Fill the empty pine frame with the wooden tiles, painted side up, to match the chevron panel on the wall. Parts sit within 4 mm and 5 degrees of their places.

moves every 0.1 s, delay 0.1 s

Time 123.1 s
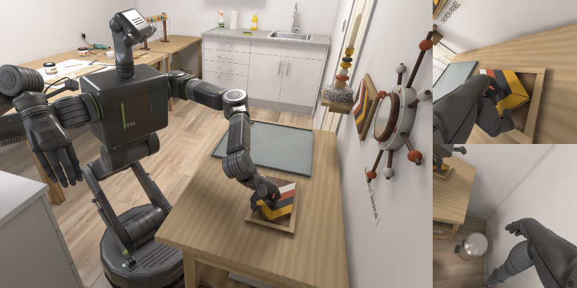C532 R410600383500600500571500429096t515488623i521606624m504606625r487607622l472604602e327592393 L544659410501600497410499457016t517475607i517433608m507455563r490458556l478458551e521597479

L500484502499501500500t498510501i498489499m500502507r500502506l501502505
L500480504500503500500t499507500m500502508l500501504
L499479509500509500500m500500506l500501503
L498482515500516500500i500498500m499499504r500500502l500500502
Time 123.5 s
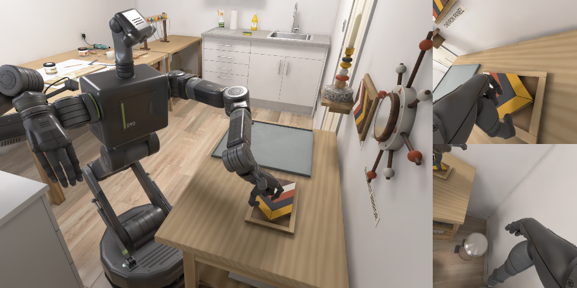C532 R410600383500600500571500429096t515488623i521606624m504606625r487607622l472604602e327592393 L543652411501600497407499462029t516484607i516423607m507457571r490460562l478460555e523593482

L499488524500526500500r500500502e529483541
L498493531500534500500m500500502r500500502l500500502e532485550
L497497535500539500500r500500502e532489559
L496498535500540501500r500500502l500500502e527495560
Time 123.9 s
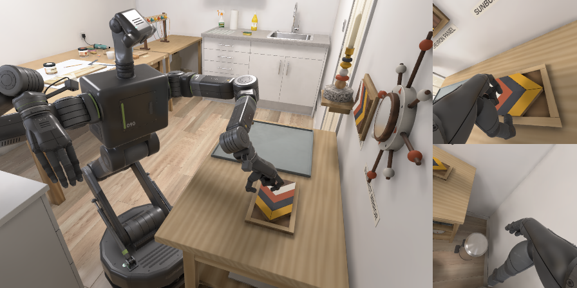C532 R411600383500600500571500429096t515488623i521606624m504606625r487607622l472604602e327592393 L542649422500600496400500503030t516484607i516422607m506456574r490460564l478460558e534587501

L496499536501541501500r500500502e523498564
L496499535501541500500l501500501e517498563
L497499535500540500500
L497499534500538500500l501501501
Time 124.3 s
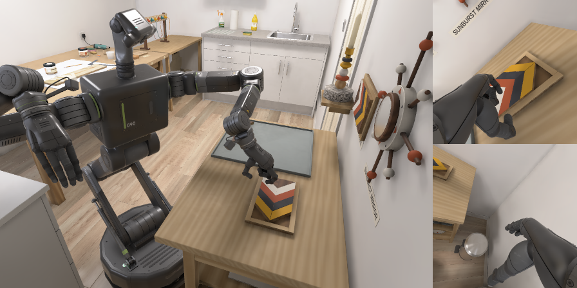C532 R410600383500600500571500429096t515488623i521606624m504606625r487607622l472604602e326592394 L540649435498600498417500556030t516484607i516422607m506456574r490460566l479460559e541587526

L497499532500536500500
L497499530500535500500
L498499528500532500500
L498499526500530500500e495500536
